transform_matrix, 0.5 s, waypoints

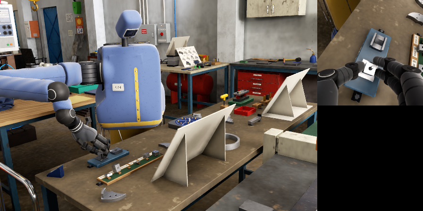R 563 -116 912, -44 40 -81, 45 87 19, 19, tips 0 -23 176, 15 15 175, -15 21 177. Base. Camera 1875 111 1460, -97 3 -25, 4 100 -4
matrix: -0.778 0.451 -0.436 0.563 0.283 0.873 0.398 -0.116 0.561 0.187 -0.807 0.912; gripper: 0.019; thumb: 0.000 -0.023 0.176; index: 0.015 0.015 0.175; middle: -0.015 0.021 0.177
base: 0.000 0.000 0.000

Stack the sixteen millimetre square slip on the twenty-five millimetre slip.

gripper: 0.033; thumb: 0.000 -0.028 0.176; index: 0.015 0.027 0.178; middle: -0.015 0.026 0.178
